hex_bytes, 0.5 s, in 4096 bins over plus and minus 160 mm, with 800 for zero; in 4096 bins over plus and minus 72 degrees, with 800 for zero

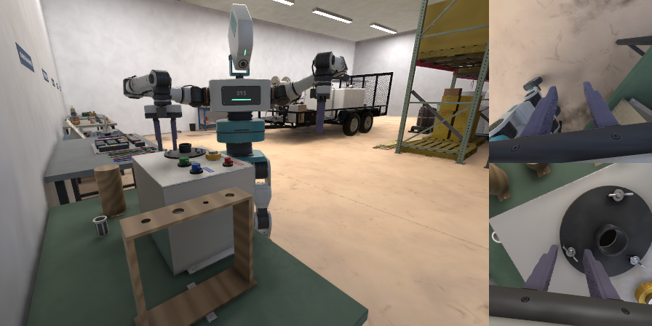R -311 192 888, 0 100 0, 99 0 10, 45. L 308 133 941, 0 100 0, -22 0 -98, 47. Base. Camera 522, 0 28 96, 100 2 0

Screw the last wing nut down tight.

7FD7FE7FC7F77FF55CA52800800800800800800A2D800800800
